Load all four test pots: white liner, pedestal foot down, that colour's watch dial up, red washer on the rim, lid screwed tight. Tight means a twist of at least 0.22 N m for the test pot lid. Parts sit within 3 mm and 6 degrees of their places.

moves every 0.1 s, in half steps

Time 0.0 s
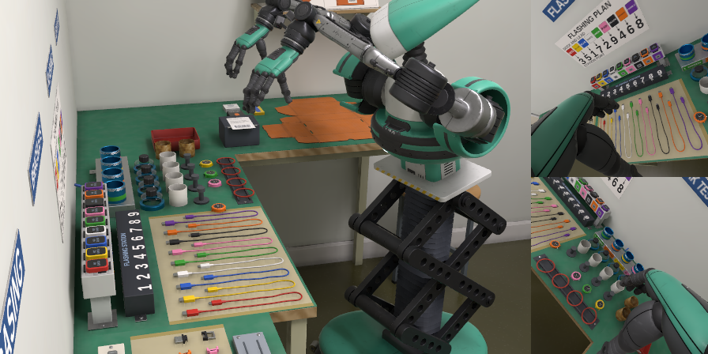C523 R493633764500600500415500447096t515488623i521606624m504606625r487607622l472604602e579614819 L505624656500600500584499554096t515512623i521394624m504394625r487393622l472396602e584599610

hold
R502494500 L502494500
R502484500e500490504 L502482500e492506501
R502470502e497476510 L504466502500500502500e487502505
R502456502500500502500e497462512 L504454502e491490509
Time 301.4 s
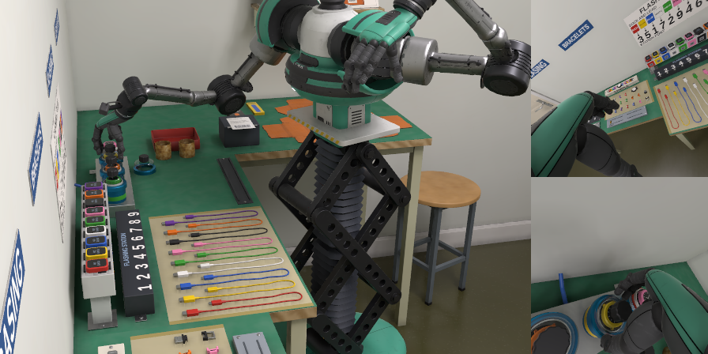C523 R392681723501600500412501547061t515507624i524584626m507584626r490540559l479540554e475651769 L554587575501600501588499548096t515512623i521394624m504394625r487393622l472396602e633591617

R502498498498384500500t500502500m499500500l500500502e518472606
R500498498498386500500r500500502l500500502
R500498498498386500500r500500502
R500498500496388500500r500500502l500500502
R500496502496390500500r500500502l500500502
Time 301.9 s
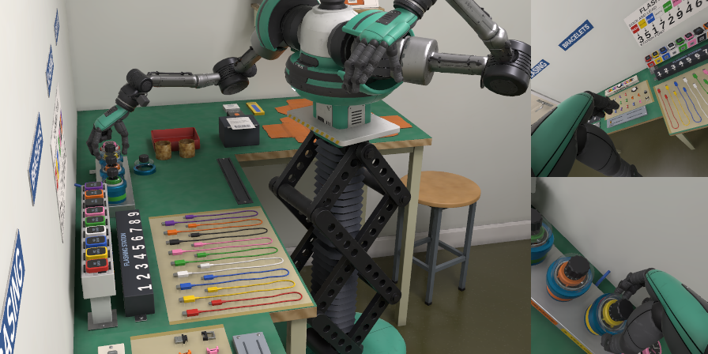C523 R393681723501600502413502451060t515509624i524584626m506584626r490540564l478540557e476641790 L554587575501600501588499548096t515512623i521394624m504394625r487393622l472396602e633591617

R500496502496390500500r500500502
R498496500496390500500
R498498500496390500500l501500501
R500498498498388500500i499498500
R500496498498414500500i499499500
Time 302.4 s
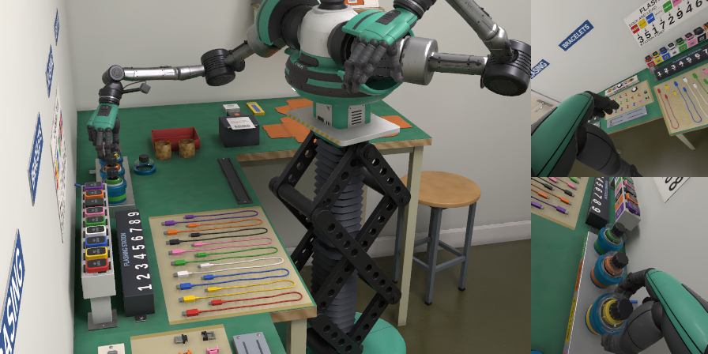C523 R393681723501600501482501402061t515509624i524585626m506585626r490540566l479539559e465634784 L554587575501600501588499548096t515512623i521394624m504394625r487393622l472396602e633591617

R500496498498458500500
hold
hold
Rm500499500
Rt500505500i500496500m500495500
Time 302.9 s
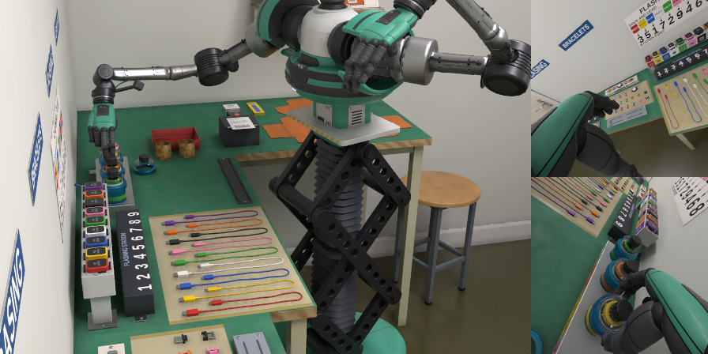C523 R393680723500600500511500401060t515509624i523584626m506584626r490540566l479539559e462633780 L554587575501600501588499548096t515512623i521394624m504394625r487393622l472396602e633591617

hold
Rt500505500i500496500m501500500
R500500502500506500500t500501500i501500500m500499500
R500500502500544500500t500512499i500495500m500494499r500500499l500500499
R498502502502586502500t501522497i499490499m499488497r500500497l500500497
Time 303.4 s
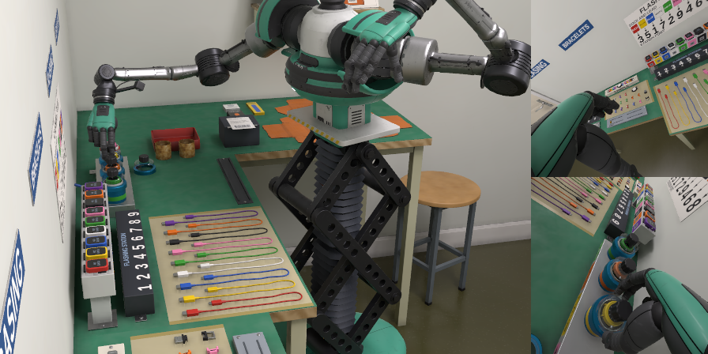C523 R393680723501600501499501400054t515513624i524582626m506582626r490540566l479539559e464634782 L554587575501600501588499548096t515512623i521394624m504394625r487393622l472396602e633591617

R500500502500608502500t503529494i498486498m500485496
R500500502500610502500i498486498m500485496r500500497e547514551
R498500500500608500500t502528494i499484498m500483496r500500497l501501498
R498500498500608500500l501501498
R498502500500610502500r500500497l500501498
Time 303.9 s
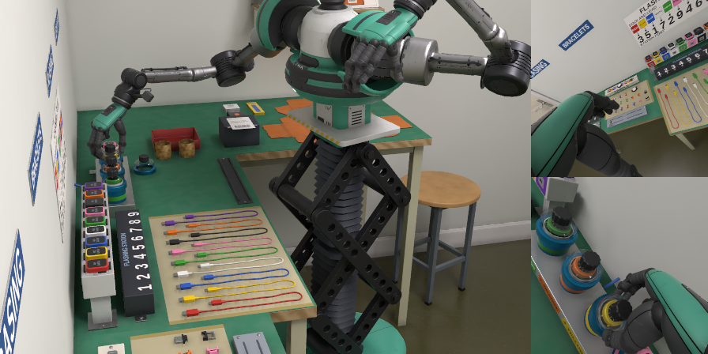C523 R393681723501600501424501435051t516515624i524581626m506581625r490540561l479540556e475638792 L554587575501600501588499548096t515512623i521394624m504394625r487393622l472396602e633591617

R498502500500612502500
R498500500502614500500t502529493r500500497l500500498
R496500502502614500500
R496500502502614500500m499485496r499501498l500501498
R498500502502614500500
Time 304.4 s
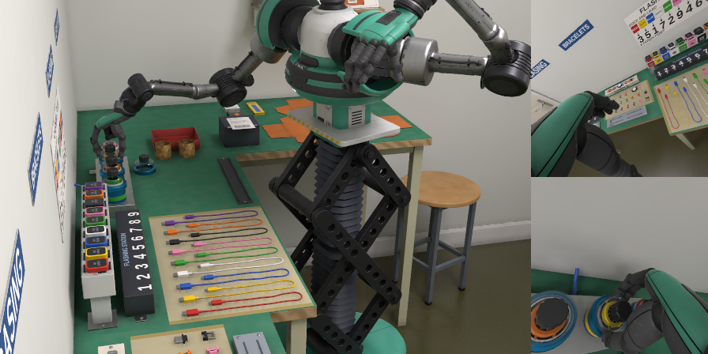C523 R393681723500600499404501529051t516513624i525579626m507579625r491540558l479541553e474649774 L554587575501600501588499548096t515512623i521394624m504394625r487393622l472396602e633591617

R500500502502614500500
R500498502502612500500i498488498m500487497r500502499l500500499
R502498502502578498500
R502498502502536498500t510531494
Rt514531494i496488498m499485497r500501499
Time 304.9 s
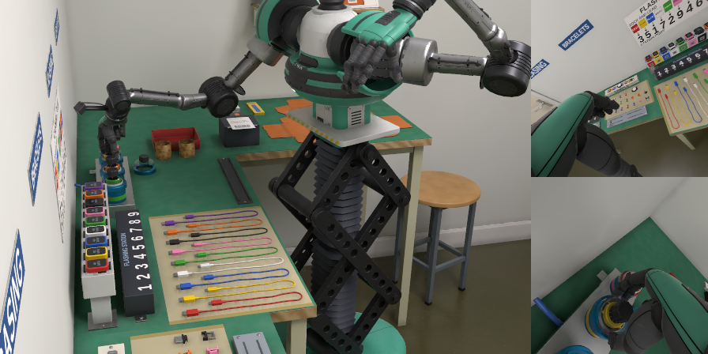C523 R392681723500600499457501590050t507514623i526578626m507580625r490542556l478542551e469648752 L554587574501600501588499548096t515512623i521394624m504394625r487393622l472396602e632591617

Rt517531494
Rt515526495i497489498m499487497
Rt505511499i498495499m499495499
Rt498500500i500499500m500501500r500500501
R500498502500502500500t498499500i500501500m500502500
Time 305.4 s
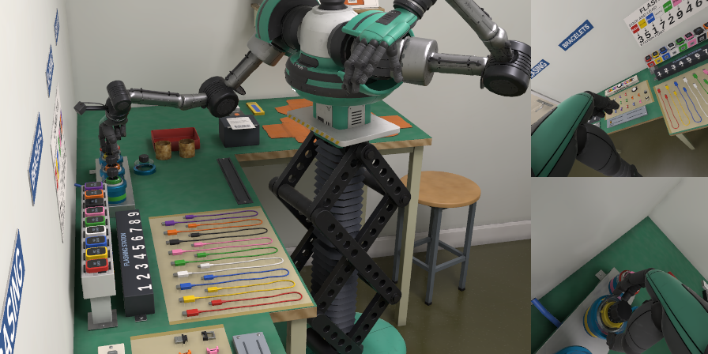C523 R393681723500600500458500591051t508513624i526579625m507579625r490543556l478542551e469648752 L554587575501600501588499548096t515512623i521394624m504394625r487393622l472396602e632591617

R498498500500500500500t499499500i500501500m500503500
R500500500500474500500t500499500i500502500m500503500
R500500498500442500500t500497500i500504500m500505500r500499500
R502502500500422500500t504497500i499504500m500503500r500498504l500499501e520510580
R502500500498420498500t506499500i498503500m500501500r500499504l501498505
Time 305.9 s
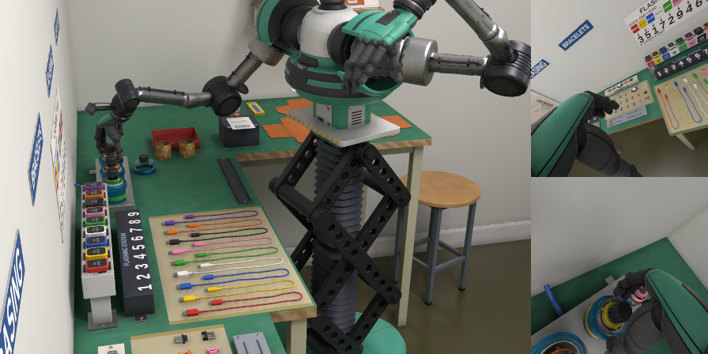C523 R392681723500600500431500573061t508508624i526583625m507585625r490542557l478541551e472650761 L554587575501600501588499548096t515512623i521394624m504394625r487393622l472396602e632591617

R502500500498444498500t506501501r500499503l500499504
R502500498500474500500t504502501i499500500m499499500r500500502l500499503
Rr500500502l500500502
Rr500500502
Rt501500500i500498500m500498500r500499505l501500504
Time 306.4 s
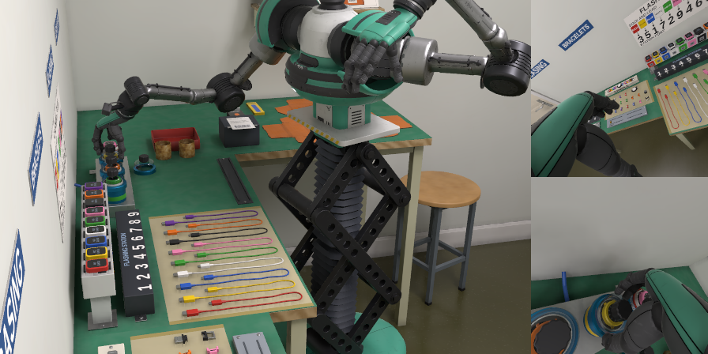C523 R393681723500600500415500552060t514510625i524584625m506584625r490541562l478540556e474650769 L554587575501600501588499548096t515512623i521394624m504394625r487393622l472396602e633591617

Rt501503500i500495500m500495500
Rm500495500
Rt500503500i499500500m500495500
Ri499498500m500498500
Rt501515498i499492499m500493498r500501498l500500498
R500500500498502500500t502527495i499485498m500487496r500500497
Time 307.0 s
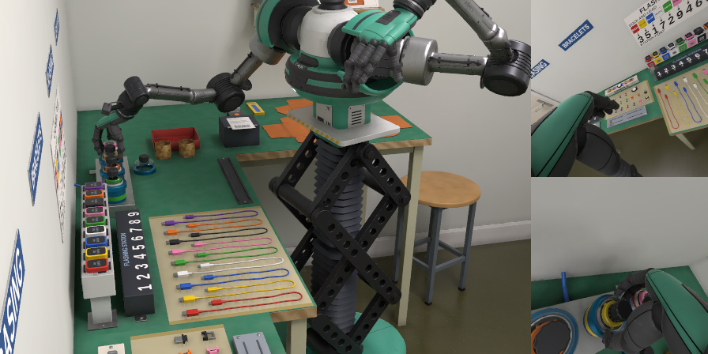C523 R393681723500600500415500553054t515512625i524581625m506580626r490540566l479539559e474650769 L554587575501600501588499548096t515512623i521394624m504394625r487393622l472396602e633591617

R500498500500518500500t503533492i499483497m500484495l501500497
R500498500500540500500r500500497
R500498500500552500500t504533492i498481497m499482496r500500497l501500498
R500496502500556500500t508533492i497482497r500500497l500500498
R502496504502558500500t513533492m499481495r500500497l500500498
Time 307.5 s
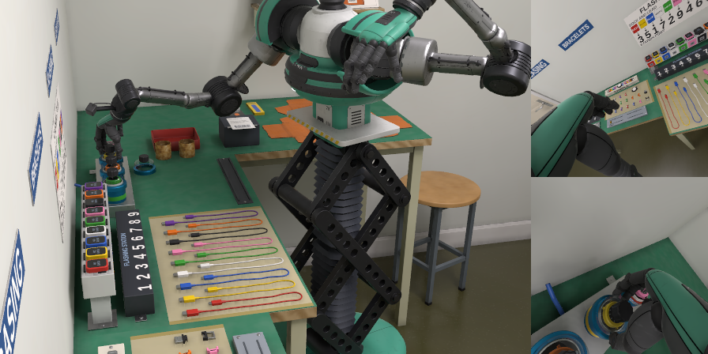C523 R392681723500600500440500580049t504515623i526578625m507579625r491540561l479540555e471650759 L554587574501600501588499548096t515512623i521394624m504394625r487393622l472396602e633591617

R502496502500556500500t517533492r500500497l500500498
R500496498500540500500t519533492m499483495l500501498
R498496498t521533492i495483497r500501498l500501498
Rt523533492l500501498
Rt524533492i494482497r499501498
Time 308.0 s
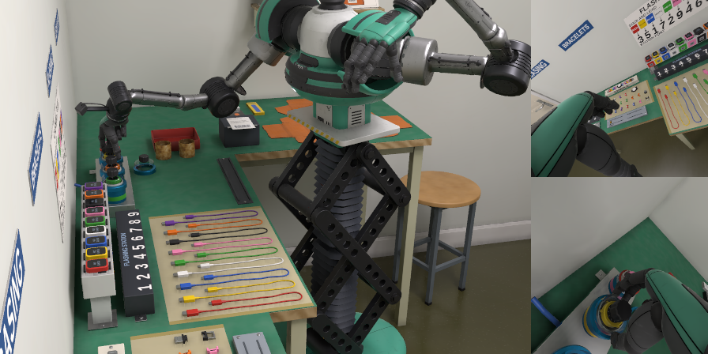C523 R393681723500600500457500590047t503516623i527578625m506577625r491541558l479541552e470649752 L554587575501600501588499548096t515512623i521394624m504394625r487393622l472396602e633591617

Rt521529494i495484497m499486496
Rt510512500i498493500m500494499r500501500
Rt498500500i502500500m500501500r501500501l500500501
Rt498499500i502501500m500502500
R494496495t499499500i501501500m500503500
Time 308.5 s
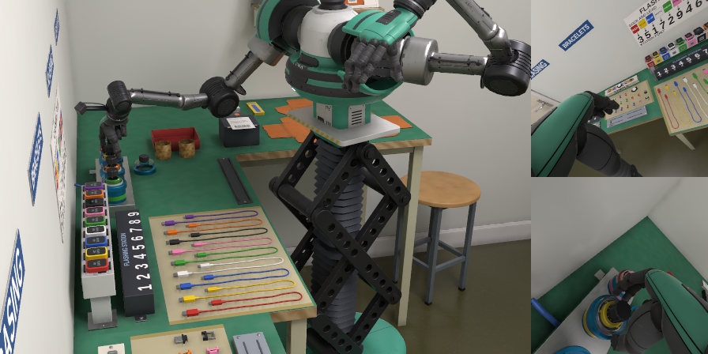C523 R393681723500600500459500591051t502513623i527580626m506579625r491541558l478541552e469649752 L554587575501600501588499548096t515512623i521394624m504394625r487393622l472396602e633591617

R496486498500498500500t501498500i500502500m500502500
R500472500500494500500t502496500i500504500m500504500
R505468507500484500500t508492500i498507500m501508500r499499502l501498503e497498528
R511474513500474500500t510495501i498504500m501507500r499501504
R516484522500466500500t509498501i497501500m500502500r499499505l501498503
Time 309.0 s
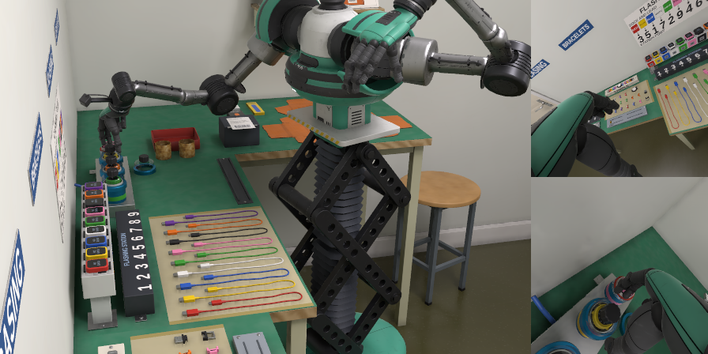C523 R394675724500600500447500585066t511506624i525586626m507588625r490541561l479539555e469648756 L554587575501600501588499548096t515512623i521394624m504394625r487393622l472396602e633591617

R519490528498462500500t505501501m500498500r500500504l500500502
R523494530498460498500t503502500r500499504l500500502
R525498531500460498500r500500502l500500502
R525500531500460500500r500500502
R523502532500460500500l500500502
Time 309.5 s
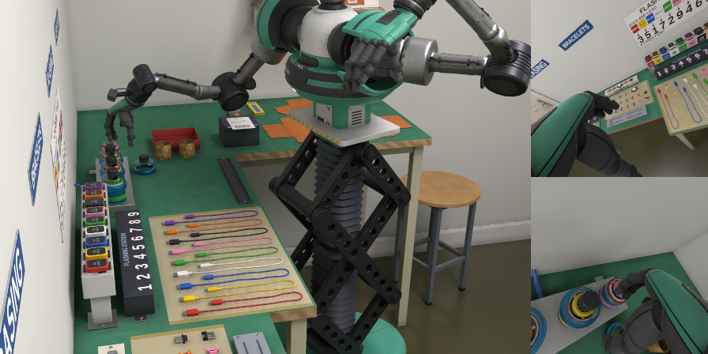C523 R400674732500600500420500561062t515508624i524585626m506585625r490540565l479539558e477651774 L554587575501600501588499548096t515512623i521394624m504394625r487393622l472396602e633591617

R523504532500460500500
R523506530500460500500
R523508530500460500500
R521510530500460500500e537476570
R521512530498462500500
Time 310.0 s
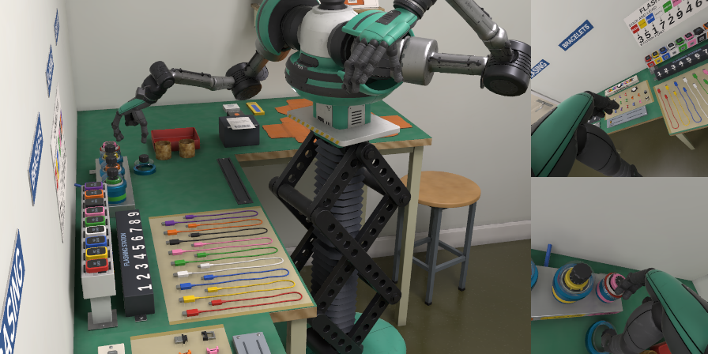C523 R405676739500600500405500532062t515508624i524585626m506585625r490540566l479539559e486648792 L554587575501600501588499548096t515512623i521394624m504394625r487393622l472396602e633591617

R521514528498462498500
R521520528500460498500
R520522526500460500500
R516526522500460500500
R514530517500462500500
